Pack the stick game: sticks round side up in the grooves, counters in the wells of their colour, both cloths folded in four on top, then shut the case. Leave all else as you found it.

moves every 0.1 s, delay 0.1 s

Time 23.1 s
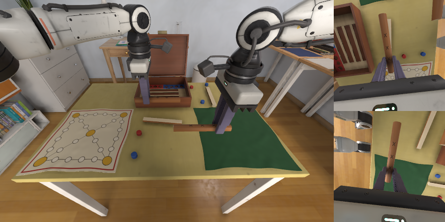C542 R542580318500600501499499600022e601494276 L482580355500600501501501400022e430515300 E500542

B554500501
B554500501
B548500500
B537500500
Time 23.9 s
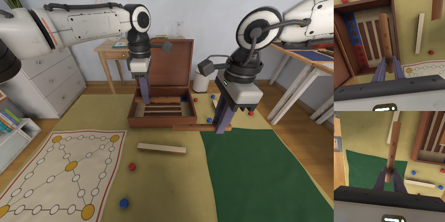C542 R542580318500600500499500600022e601494275 L482580355500600499501499400022e431516299 E500542

hold
hold
hold
L500501502501500500500
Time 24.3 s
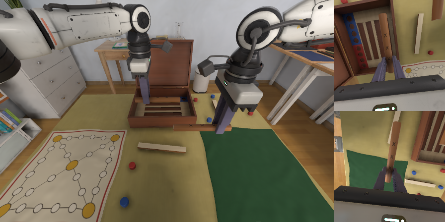C542 R542580318500600500499500600022e601494275 L482580355500600500501500400022e431515300 E500542

L501503506
L502505511503500500500
L503507516504500500500
L503510521506500500500
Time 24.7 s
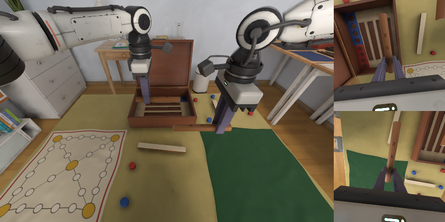C542 R542580318500600500499500600022e601494275 L482581358500600502501502400022e432516300 E500542

L504513526507500500500
L505514530508500500500
L505514531508500500500
L505515531508499500500
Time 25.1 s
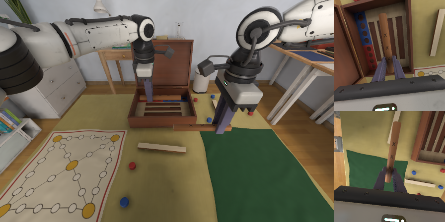C542 R542580318500600500499500600022e601494275 L484587368500599511501511401022e437521302 E500542

L504518529508499500500
L503521522506500500500e512512502
L502523515504500500500e511512503
L501522509e507512502
